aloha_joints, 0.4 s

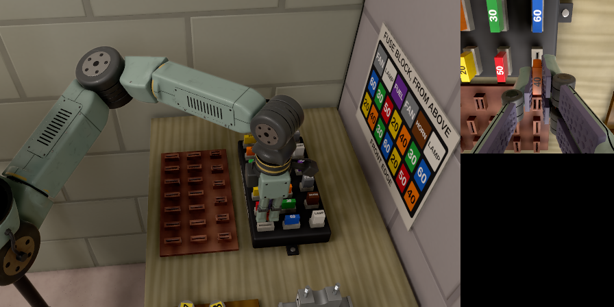R joints -63 110 82 99 69 95 -39, 713 86 103, 0 0 -100, 1 -100 0, 8. Torso joints 584. Base. Camera 587 -424 823, 7 68 -73, 100 -9 1
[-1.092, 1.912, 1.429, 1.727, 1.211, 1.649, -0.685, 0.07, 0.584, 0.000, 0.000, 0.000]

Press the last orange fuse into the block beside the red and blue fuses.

[-1.093, 1.890, 1.456, 1.749, 1.236, 1.622, -0.694, 0.00, 0.584, 0.000, 0.000, 0.000]
